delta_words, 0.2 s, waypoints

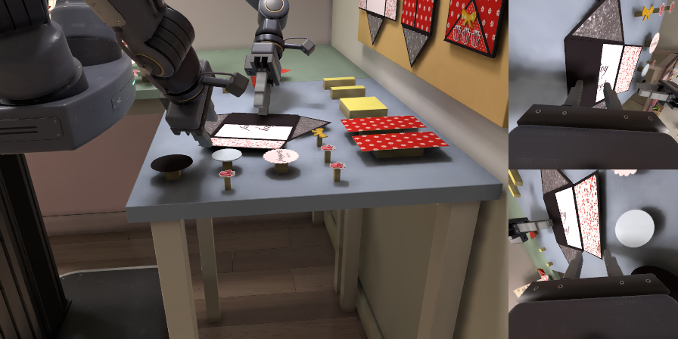R -91 262 726, 14 77 63, -18 64 -75, 40. L 4 282 907, -15 77 -62, -17 -64 -75, 39. Camera 313, -2 43 90, 100 4 0

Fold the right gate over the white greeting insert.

R right 0 tipaway 0 L down 2 tipaway 0 open 1
